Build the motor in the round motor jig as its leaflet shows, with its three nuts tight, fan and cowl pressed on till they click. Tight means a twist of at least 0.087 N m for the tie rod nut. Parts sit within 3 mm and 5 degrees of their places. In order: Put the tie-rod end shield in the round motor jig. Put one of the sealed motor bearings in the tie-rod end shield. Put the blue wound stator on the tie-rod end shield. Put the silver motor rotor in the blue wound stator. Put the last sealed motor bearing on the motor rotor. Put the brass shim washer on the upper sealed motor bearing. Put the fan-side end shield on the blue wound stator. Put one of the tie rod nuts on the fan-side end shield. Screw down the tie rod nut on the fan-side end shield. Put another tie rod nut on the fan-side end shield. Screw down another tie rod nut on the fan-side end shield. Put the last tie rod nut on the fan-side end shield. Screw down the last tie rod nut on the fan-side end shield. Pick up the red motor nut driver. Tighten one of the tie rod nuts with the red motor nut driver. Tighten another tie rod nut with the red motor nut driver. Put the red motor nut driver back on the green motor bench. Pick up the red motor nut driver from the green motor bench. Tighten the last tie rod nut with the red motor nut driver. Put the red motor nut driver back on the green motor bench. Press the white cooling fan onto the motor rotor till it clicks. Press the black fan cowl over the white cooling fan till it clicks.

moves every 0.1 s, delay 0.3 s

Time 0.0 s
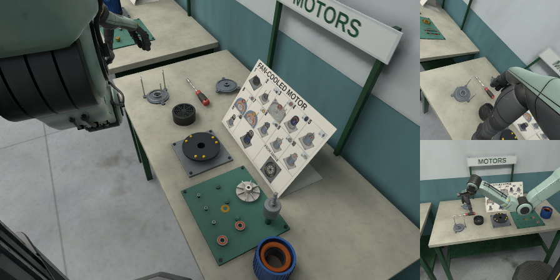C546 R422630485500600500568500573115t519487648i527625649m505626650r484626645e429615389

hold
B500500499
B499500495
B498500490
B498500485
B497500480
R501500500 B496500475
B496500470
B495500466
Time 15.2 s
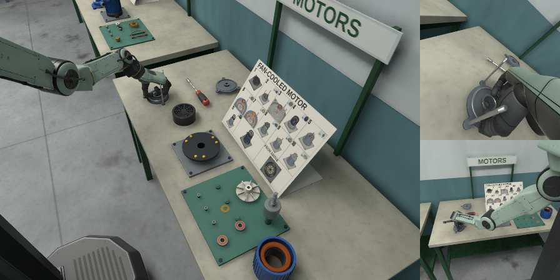C546 R436707522500600500592500540022t522527629i523584631m508553589r487548580e386618429

R500499500i501496498
R500499500t501504499i501495498m500500499r500500499
R500498500t500504499
R500497500
R500496500
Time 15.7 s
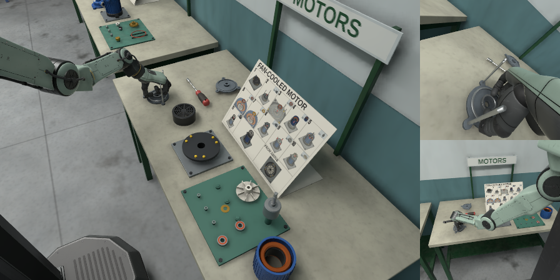C546 R436707522500600500592500540020t522528629i523583630m508553586r487549577e386619429

R500492500t500506498i501493498m500500498r500500499
R500487500
R500485499t501505499i501495499r500500498
R500484499t500505499i500496499
R500484500t500499501i500500502m500500506r500499505
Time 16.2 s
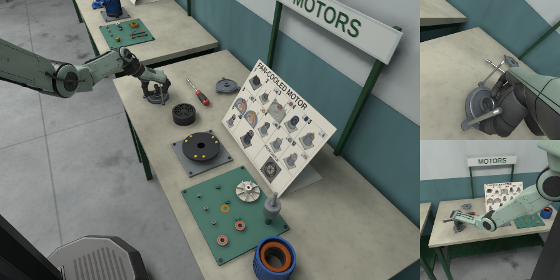C546 R436703522500600500592500540013t522533628i524577629m508553584r487549576e386620427

R500486501t499501501i500498502
R500493500t499502501i500498502
Ri500496501m500500501
R500500499t500504500i500495500
Rt500503500i500495500
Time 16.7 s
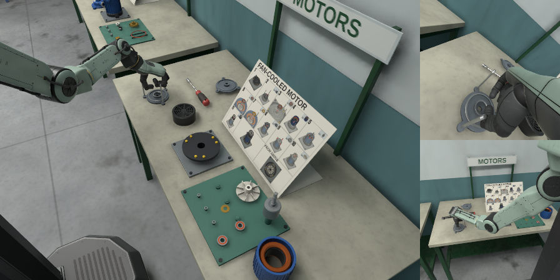C546 R436696522500600500592500540007t522536628i524574630m508553590r487548580e385622425

Ri500495500
Rt500503500i501495500
Rt500503500i501495500
Rt500504501i500496500
Rt500504500i500497500
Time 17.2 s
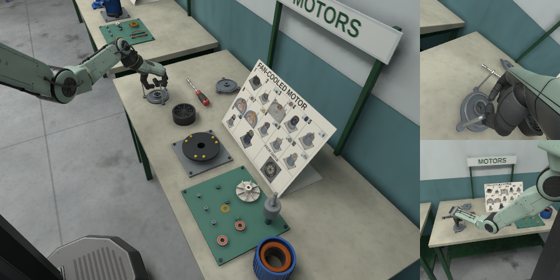C546 R436696522500600500592500540000t522541628i525567631m508552589r487548580e385622425

Rt500498500i499508500
Rt500493500i499512500
Rt500490500i498514499
Rt500489500i498512499
Rt500489500i498511500
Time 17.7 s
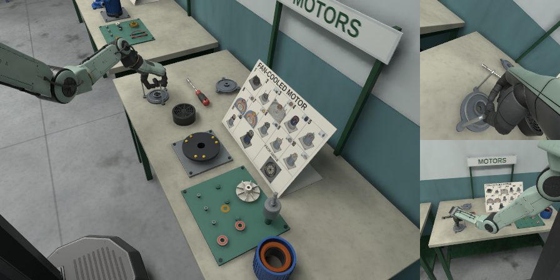C546 R436696522500600500592500540000t522542629i524570631m508552589r487548580e385622425

Rt500489500i499511500
Rt500491501i499508500
Rt500494500
hold
hold
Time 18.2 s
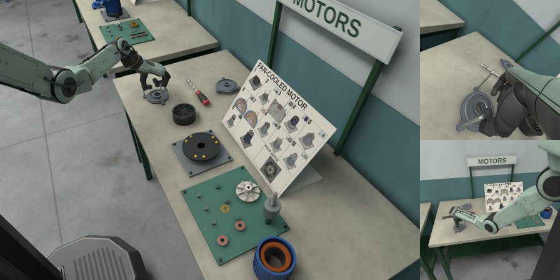C546 R436696522500600500592500540026t522525629i522588630m508552589r487548580e385622425

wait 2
R500489500
R500478500
R500467500
R500466500
R500490501
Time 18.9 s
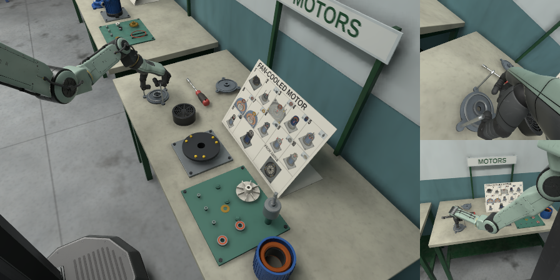C546 R436693522500600500592500540029t522523629i522589630m508552589r487548580e385623424

R500520500499500500500
R501534500
R501535501
R500531500
R499525499
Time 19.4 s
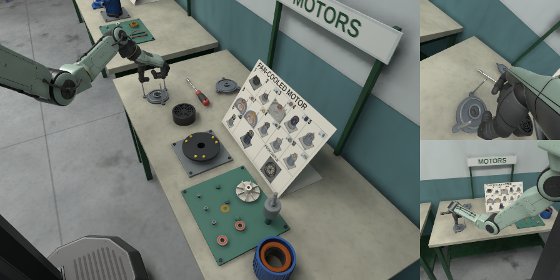C546 R436690522500600500592500540029t522522629i522589630m508552589r487548580e385622424

R500517500
R500513500
R500512500
R500511499
R500506500
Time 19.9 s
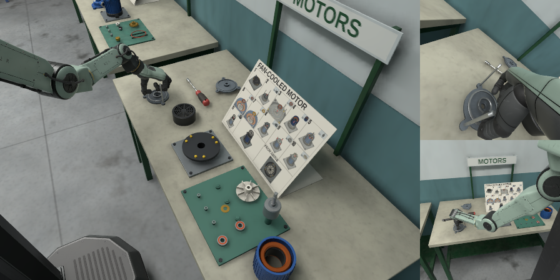C546 R436703522500600500592500540029t522522629i522589630m508552589r487548580e386619428

hold
hold
Rt500502500i500498500
Rt500505500i500495500
hold
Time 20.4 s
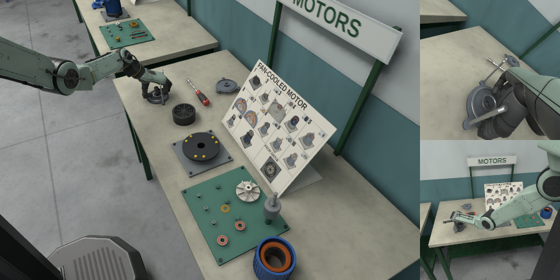C546 R436707522500600500592500540029t522522629i522589630m508552589r487548580e386618429

Rt500505500i501495500
Ri501495500
Rt500503500i501495500
Rt500502499i500497499r500500499
Rm500500498r500501498
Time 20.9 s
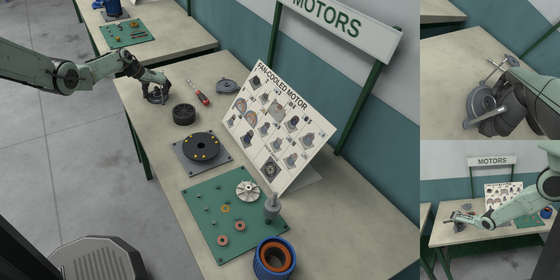C546 R436707522500600500592500540021t522528629i523583631m508552589r487548580e386618429

Rt500504498i500495498m500500497r500501497
Rt501504499
Rm500500498r500500498
R500500500
R501499500
Rt500505498i501494498m500500499r500500499
R500498500
R500497500t500507498i501493498m500500498r500500498
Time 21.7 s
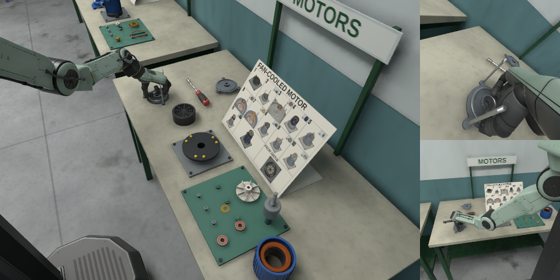C546 R436707522500600500592500540020t522528629i523582630m508553586r487549576e386618429

R500496500t500508497i501492497
R500492500
R500487500t501509497i502490497m500500499
R500484500t501507498i501492498m500500499r500501499
R500484499t501505499i501495499m500500499
R500484500t499494502i499503503m500500506r500499506
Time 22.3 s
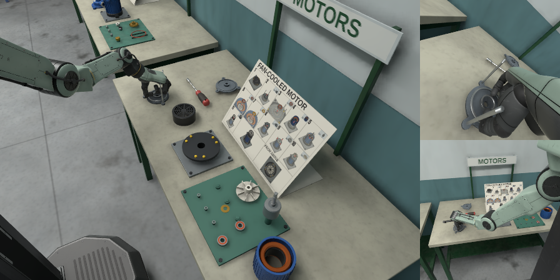C546 R436704522500600500592500540011t522534627i524577628m508553584r487549574e386620427

R500486501t499496502i499500503
R500492500t499500502i500498502
Rt500503501
Rt500504500i501495500m500500501
R500500500t500504500i500496500
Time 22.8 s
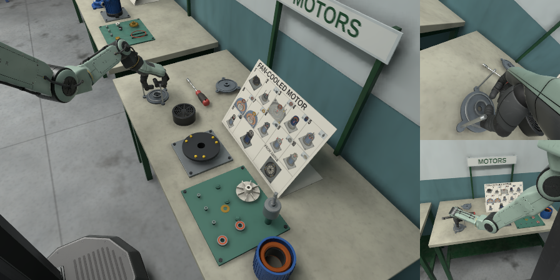C546 R436696522500600500592500540009t522534628i524573630m508552588r487548579e385622425

Rt500504500i500496500
Rt500504500i500495500
Rt500504500
Rt500504500i501496500
Rt500501500i499506500
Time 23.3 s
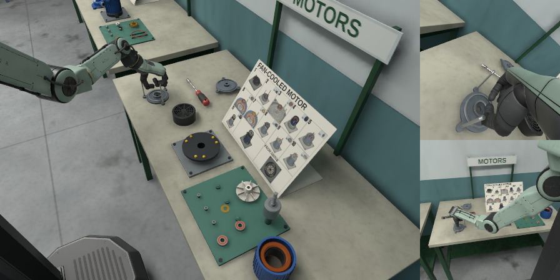C546 R436696522500600500592500540000t522541629i525567630m508552590r487548580e385622425

Rt500496500i499510500
Rt500492500i498513500
Rt500489500i499512500
Rt500488500i499511500
Rt500489500i499511500
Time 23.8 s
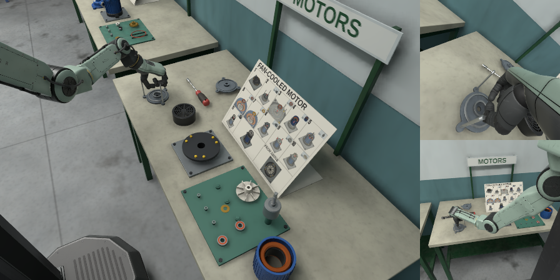C546 R436696522500600500592500540001t522542629i524571631m508552590r487548580e385622425

Rt499489502i498510500
Rt500493500
hold
Rt500499499
hold
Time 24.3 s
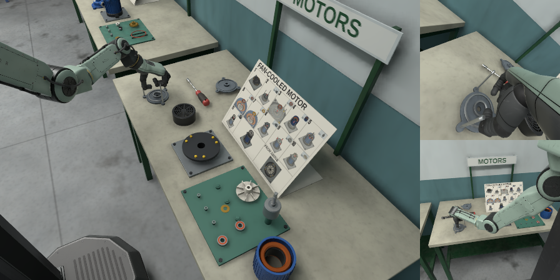C546 R436696522500600500592500540026t522525630i522588631m508552590r487548580e385622425

hold
R500489500
R500477500
R500467500
R500466499
R500490500
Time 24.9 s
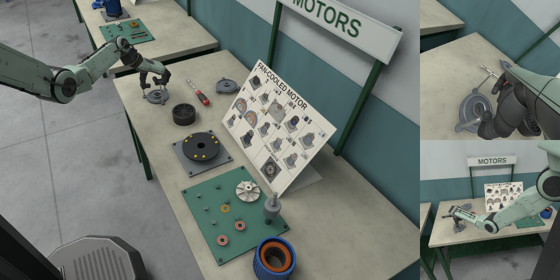C546 R436691522500600500592500540029t522523629i522590631m508552590r487548580e385623424

R500520500
R500535500
R501536501
R500531500
R500524499
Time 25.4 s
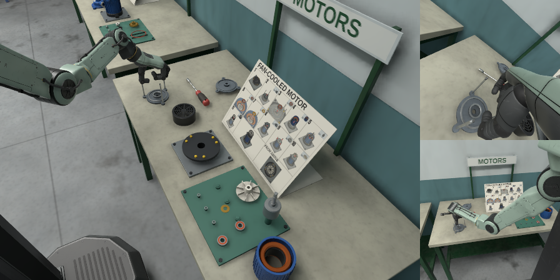C546 R436691522500600499592500540029t522523629i522590631m508552590r487548580e385622424

R500517500
R500513500
R499512499
R500511499
R500506500
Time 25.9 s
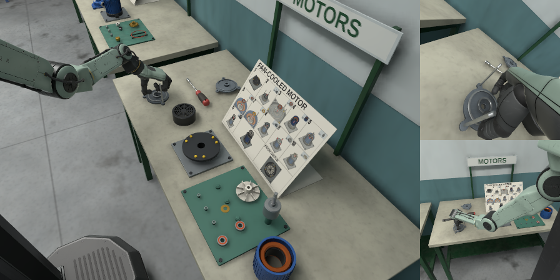C546 R436704522500600500592500540029t522523629i522590631m508552590r487548580e386620428

hold
hold
R500500500t500501500i500498500
Rt500505500i500495500
hold
Rt500503500i500495500
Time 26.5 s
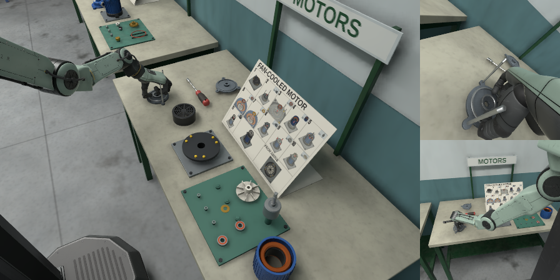C546 R436707522500600500592500540029t522523629i522590631m508552590r487548580e386619429

Rt500503500i501495500
Rt500503500i501495500
Rt500503500i500499500
Rt500502499i500496498m500500499r500500499
Rm500500498r500501498
